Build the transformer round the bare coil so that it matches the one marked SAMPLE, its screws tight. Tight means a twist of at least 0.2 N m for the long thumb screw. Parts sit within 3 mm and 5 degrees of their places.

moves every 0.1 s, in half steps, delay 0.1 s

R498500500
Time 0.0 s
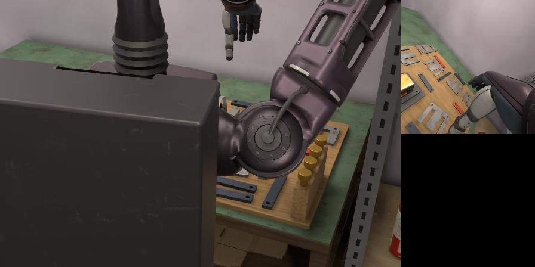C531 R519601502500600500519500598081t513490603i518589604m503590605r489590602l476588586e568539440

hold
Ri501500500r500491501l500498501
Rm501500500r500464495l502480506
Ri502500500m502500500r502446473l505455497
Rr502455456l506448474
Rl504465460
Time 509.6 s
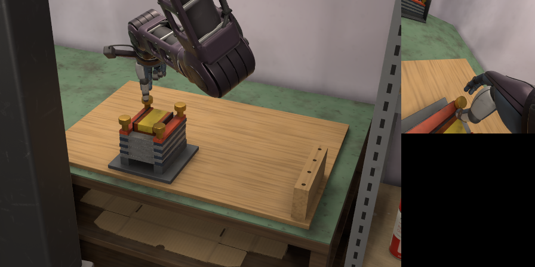C531 R474636525500600500492500600038t513514605i520564605m506565605r491534552l482532548e511584444

R496496500
Rr500500502
hold
R498500500500498500500m500499500
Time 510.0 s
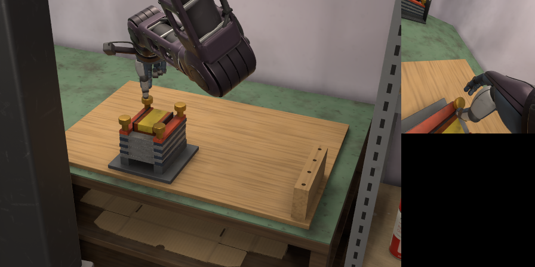C531 R474636525500600500492500600036t513515604i520564605m506564605r491534555l482533550e512584444

R498500500500486500500t500506499i500497500m500496499
R498502500500470500500t499502500m500497500
R498502502500448500500t500508499i500496500m500496499
R498504500498428500500t500499500i500499500m499500500
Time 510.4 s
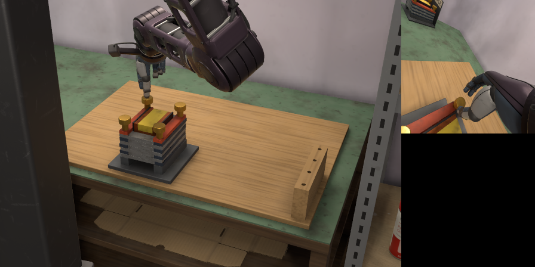C531 R474636525500600500470500595029t513519604i520561605m506561605r491534555l482533550e517581447

R498504500500420500500m500501500
R500508500500422500500i500501500
R500514500500440502500
R500520502500460502500
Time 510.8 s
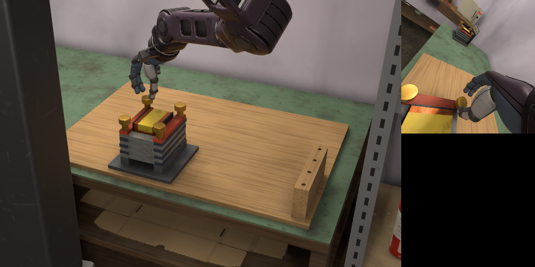C531 R474638525500600500426500567031t513518604i520561605m505561605r491534555l482533550e526570459

R498520500500480500500
R498514500
R498508498
hold
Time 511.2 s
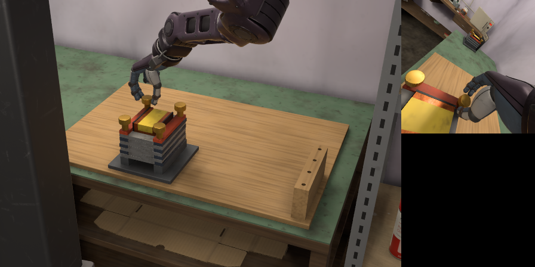C531 R474642525500600500420500561031t513518604i520561605m505561605r491534555l482533550e525570461

hold
hold
Rt500504500i500495500m500495500
hold
Ri500495500
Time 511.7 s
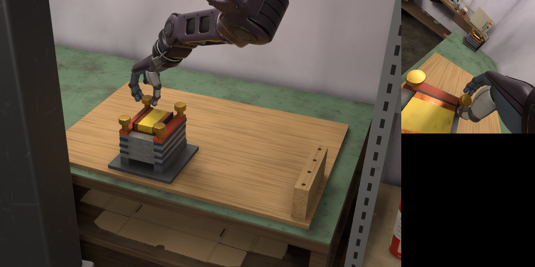C531 R474642525500600500421500561025t513520604i520557605m505558605r491534555l482533550e524570461

Rt500503501i500495500m500495500
Ri500495500m500495500
Rt500501500i500495500m500495500
R498500500t500506498i500497499m500497499
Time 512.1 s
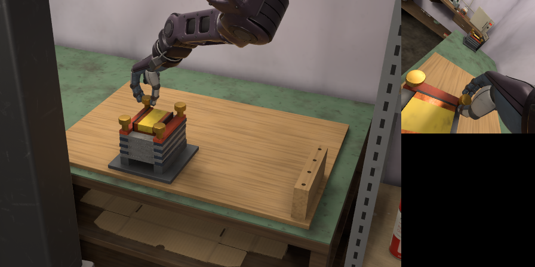C531 R474642525500600500421500561020t513521605i520553606m506555606r491534555l482533550e524570461

Rt502521493i499491497m499491496r500500498l500500498
Rt503533486i498486494m499486493
Rt504535484i497484493m499484492r500500498l501500498
Rt504534483i497482492m499483491r500500498l501500498
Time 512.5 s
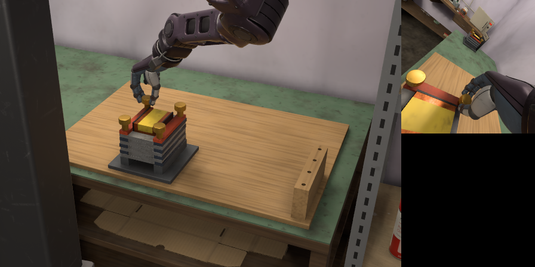C531 R474642525500600500421500561016t513524604i521552605m505554605r491534553l482533548e524570461

Rt502527489i497486495m500486494r500500498
Rt502524491i497488496m500487495r500500498l500500498
Rt503528488i496487495m501485493r500500498l500500498
Rt502525490i497488495m500487494r500500498
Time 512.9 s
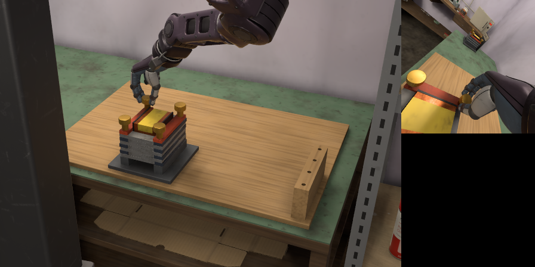C531 R474642525500600500420500561016t513524604i520552605m505554605r491534551l482533546e524570461

R498500502500510500500t503530487i498485494m500484492r500501498l500501498
R498500502500530500500t504533484i497484493m500483491r500501498
R498500502500546500500t504534483i497483493m499482491r500501498
R498500500500552500500t505534483l500501499
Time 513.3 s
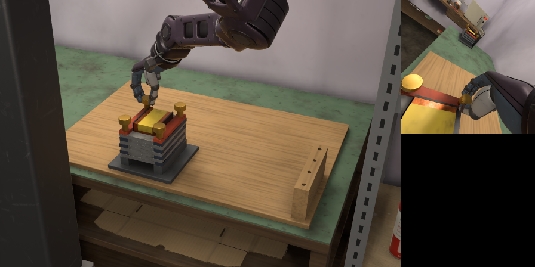C531 R474642525500600500433500574016t510524604i520551605m506554605r492534548l482534544e524573457

R498500502500548500500t507531486i497486494m498483492r500501499l500501499
R500500504500542500500t510534483i496486494m501481490r500501499
R500498504500536500500i496486494
R500498504500532498500t512534483r500501499
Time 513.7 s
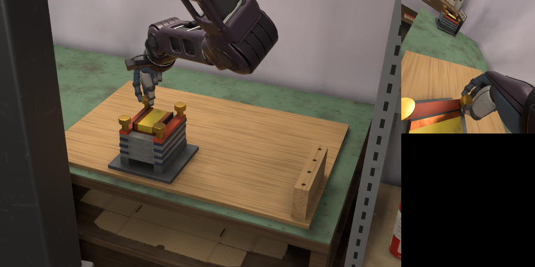C531 R474642524499600499459500591014t507525604i520550605m499553604r492535547l482535543e518579450

R502498504502526498500i497484493
R502498502502520498500
R502498502500514498500
R502498502500512498500
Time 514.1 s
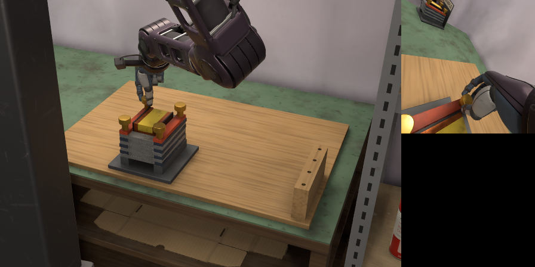C531 R474642524500600500473500596014t507525603i520551605m499552604r492536547l482535543e515582447

R502498502500510500500t513534483i497483492
R502498502500510500500
R502498502500512498500
R502498502500512498500e494502500
